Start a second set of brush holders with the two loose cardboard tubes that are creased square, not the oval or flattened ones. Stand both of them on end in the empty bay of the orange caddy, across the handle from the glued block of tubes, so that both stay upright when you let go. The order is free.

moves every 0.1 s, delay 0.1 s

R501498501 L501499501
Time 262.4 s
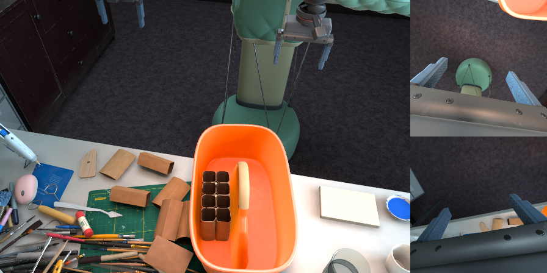C548 R437627483500600500598500480110e393558602 L564632437500600500402500520110e689593447

R499503505501503498500
R495510511503507495500 L502499501
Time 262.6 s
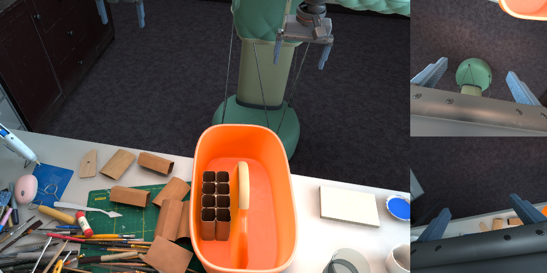C548 R437627483500600500598500480110e393558602 L564632437500600500402500520110e689593447

R491517517504511492500 L502499502
R489521519505514490500 L503498503
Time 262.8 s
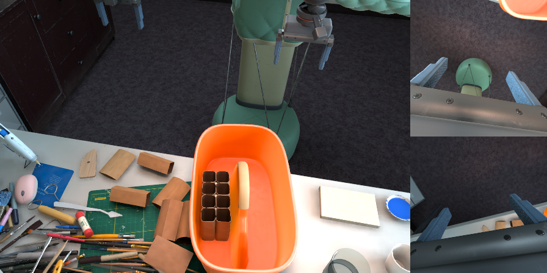C548 R435630486505600503596496474110e392561603 L564632437500600500402500520110e689593446

R488523521506516490500 L504498503
R488522522506516490500 L505499503
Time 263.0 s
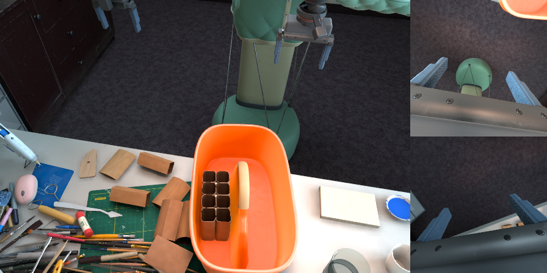C548 R432635490513599505592489463110e389569607 L565631437500600500402500520110e689593447

R489522521506515490500e491535516 L506499503
R490521520505514490500e499513515 L506499504
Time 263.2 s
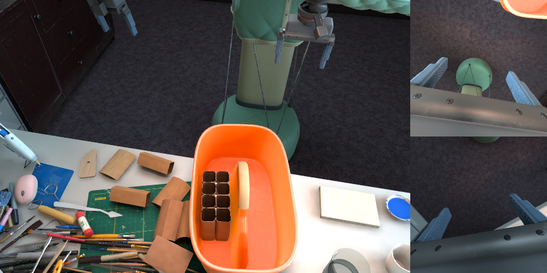C548 R429641495524597508585483450110e386581614 L566632438500600500402500520110e691593447

R489522519506515490500e503498516 L507499504
R488522518506515490500e504495512 L507499504
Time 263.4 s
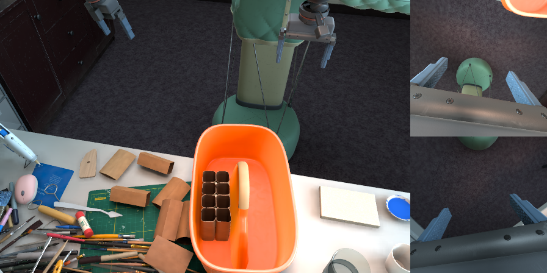C548 R427645498530595508579480442110e386582616 L566632438500600500402500520110e691593448

R489526510506515490500 L507499504
R490528497506515490500 L507499505
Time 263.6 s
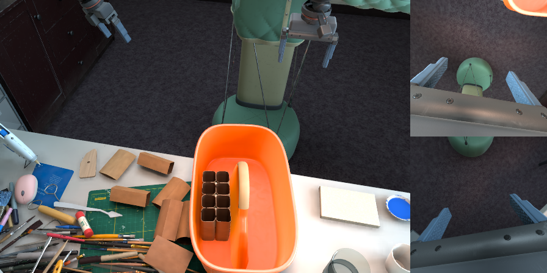C548 R425650501538592509571477433110e388579620 L568632439500600500402500520110e692593448

R494525488505513491460 L506499504
R500514484503509494460 L504499503
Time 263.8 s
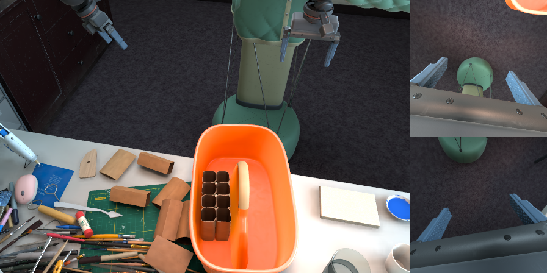C548 R423657499546588508561475425110e387581619 L569632440500600500402500519110e694593449

R504503484502506496460 L504498503
R505500485501504497481 L505498503
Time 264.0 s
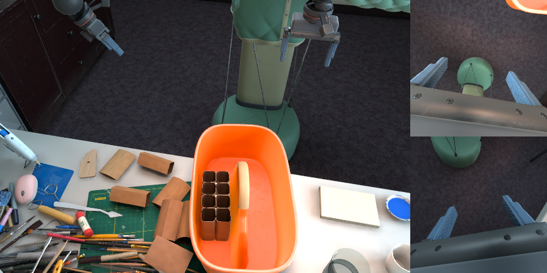C548 R423659495551586507554474420070e384590615 L570632440500600500402500520110e694594449

R505501485501504497500 L504498503
R505501485502504497500e489564483 L503499502
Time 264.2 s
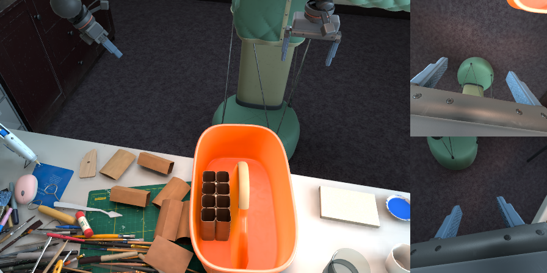C548 R423660492552585507552474419066e383593614 L570632441500600500402500520110e695594449

R503502485502505497500 L503499502
R502502486501505497500e495599483 L503499502
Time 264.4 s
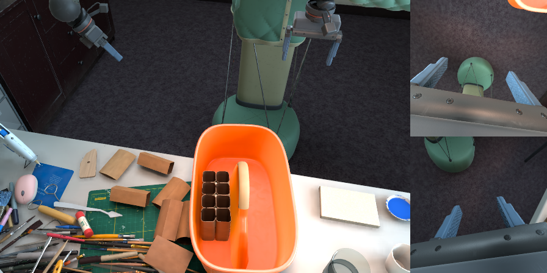C548 R424660487555583506548474416066e380612610 L571632441500600500402500520110e695594450

R503502487501505497500e501592478 L503498503
R507499485501505497500 L504498503
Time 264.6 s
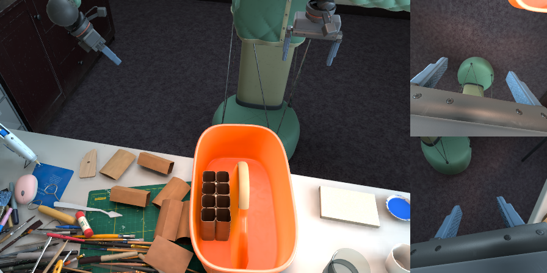C548 R424661484557582504544474414066e380627607 L571631441500600500402500520110e696593450

R508501483502505496500 L505500502
R506499483502505497500 L504499502
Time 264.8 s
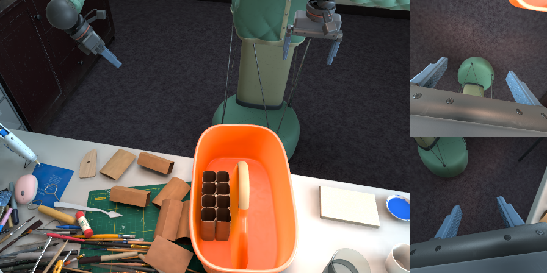C548 R425661481559581504541474413066e380635605 L571631442500600500402500520110e696594450

R506501481502505497500 L504499503
R507502469503508494500 L505499504
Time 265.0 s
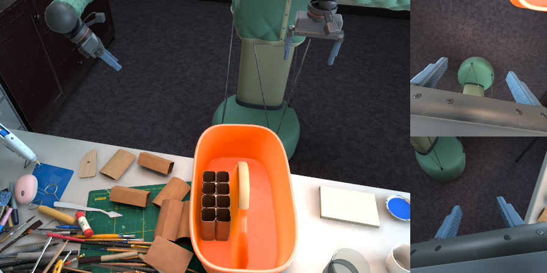C548 R427662476561579503537475410066e382645598 L573632442500600500402500520110e697594451

R510503454504512491500 L507499505
R513503446505514490500 L508499505
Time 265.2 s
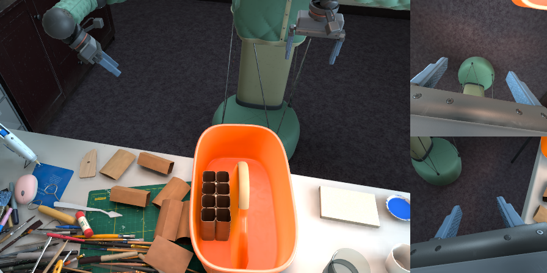C548 R428662467566575500527475407066e384655588 L574632443500600500402500520110e698594451

R514503443505515490500 L508498506
R513503443505515490500 L508498506
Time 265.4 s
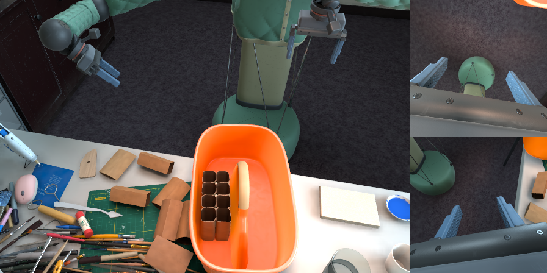C548 R430663457571571497518477404066e385659582 L575632444500600500402500520110e699594452

R513503445505515490500 L508498506
R512503445505515490500 L508499506
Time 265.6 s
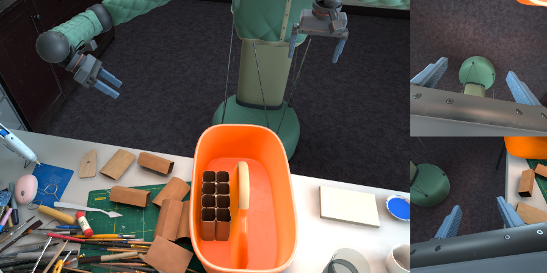C548 R434664442576564491504481402066e391669567 L577632445500600500402500520110e701594453

R512504444505516490500 L507499505
R513508446504516491500 L506499504
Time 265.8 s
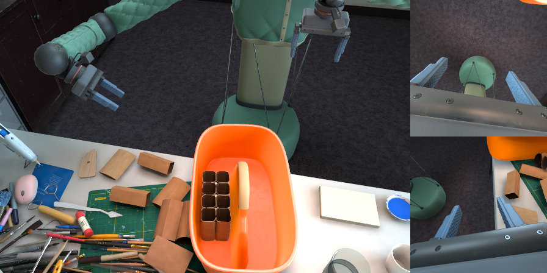C548 R436665433579560487495485401066e393671563 L578632446500600500402500520110e702594453

R515513447504516490500e528529459 L506498505
R516521455505515490500e528531468 L506498505
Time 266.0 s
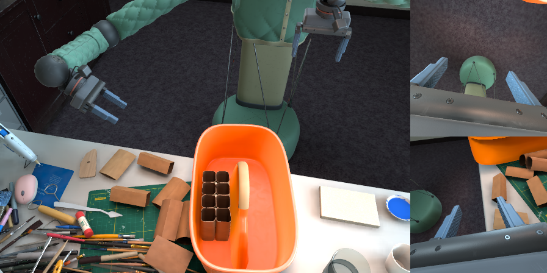C548 R439668419581554478480490403066e400678551 L579632446500600500402500520110e703594454

R518528463505514491500 L506499504
R516528476503511493500 L505499503
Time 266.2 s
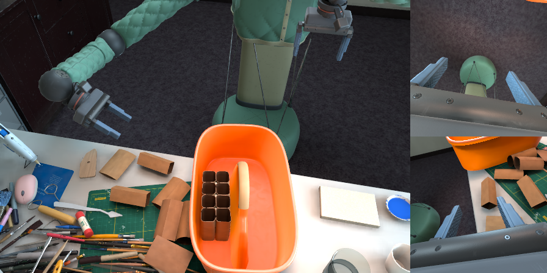C548 R443674410582549472470496405066e404684546 L580632447500600500402500520110e704594455

R514525487502508495500 L503498503
R510521494501506497500 L502498503
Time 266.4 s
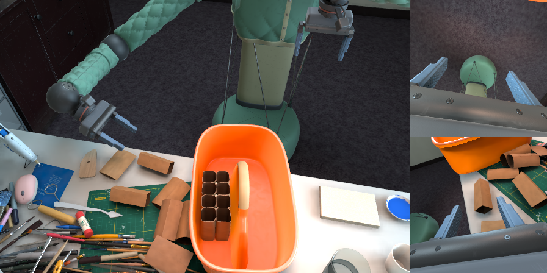C548 R446680407583546468464499407066e407688546 L581632447500600500402500520110e705594455

R508516497 L502499502
R506509499
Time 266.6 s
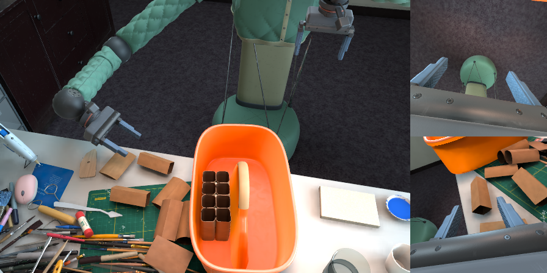C548 R448684406582545466462500407066e408690547 L581631448500600500402500520110e705595455

R503502500500501500500
hold
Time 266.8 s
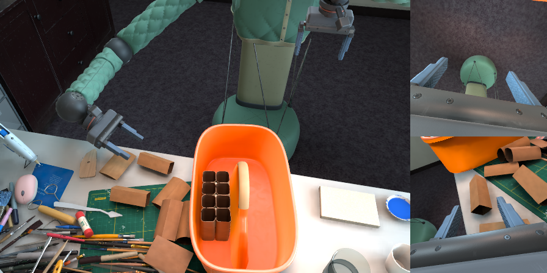C548 R449685405582545466462500408066e408690547 L581632448500600500402500520110e705595455

hold
hold
hold
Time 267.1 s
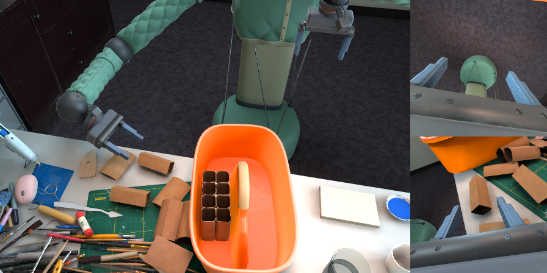C548 R449685405582545465461500408066e408690547 L581632448500600500402500520110e705595455

R501497501 L502498501
R501496502
L502498502
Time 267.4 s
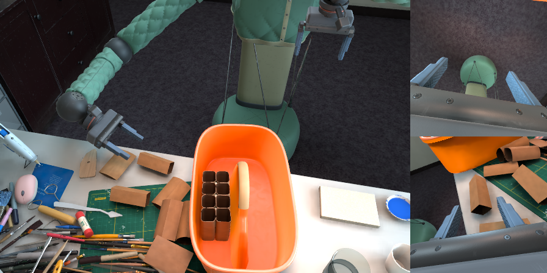C548 R449684405582545465461500408066e408690547 L581631448500600500402500520110e705595455

R501498501
hold
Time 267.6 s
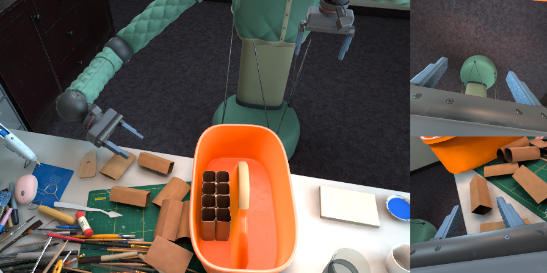C548 R448684406582545465461500408066e408690547 L581631448500600500402500520110e705595455

hold
R506503499500500500497
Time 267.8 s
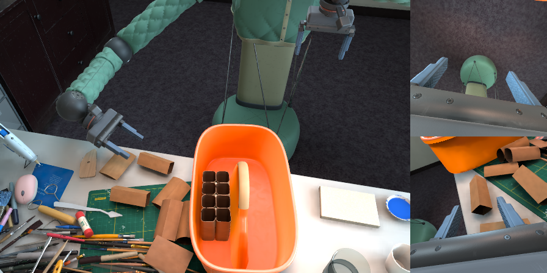C548 R449684406582545465461500408066e408690547 L581631448500600500402500520110e705594455

R512509496500500500496
R516515494
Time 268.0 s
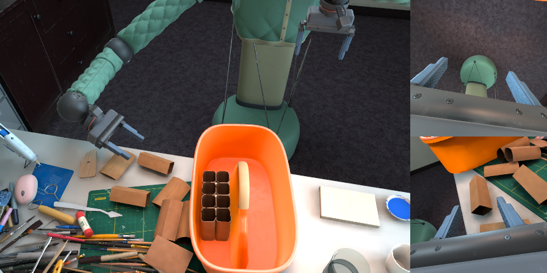C548 R450686405582545466461500408063e409691547 L581631448500600500402500520110e705594455

R516516494500500500497
R514513496
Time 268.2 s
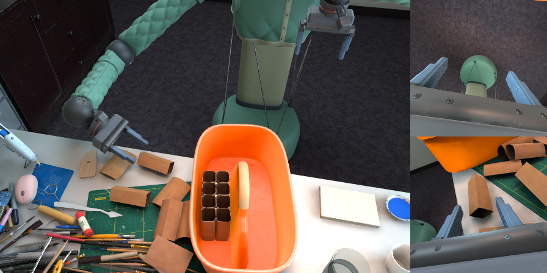C548 R454690403582545466461500408059e411693546 L581631448500600500402500520110e705595455

R511509497500500500497
R508506498
